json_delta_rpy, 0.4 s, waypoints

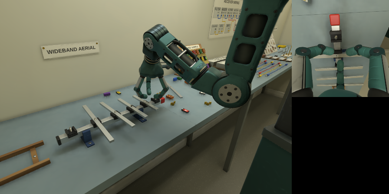R 345 144 81, -3 5 -100, -96 27 5, 33, tips 0 -26 138, 21 12 137, -20 12 136. Base. Camera -196 384 368, 83 -34 -44, -38 -92 0

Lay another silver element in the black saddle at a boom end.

{"arm": {"position": {"x": 106.0, "y": -109.1, "z": -8.0}, "rotation": {"roll": -2.4, "pitch": -1.9, "yaw": -11.2}, "thumb": {"thumb_x": 0.0, "thumb_y": 1.4, "thumb_z": -0.9}, "index": {"index_x": 0.2, "index_y": -0.6, "index_z": 0.1}, "middle": {"middle_x": 0.3, "middle_y": -0.1, "middle_z": 0.2}}, "base": {"forward": 0.2, "left": 0.0, "turn_left": 0.0}}
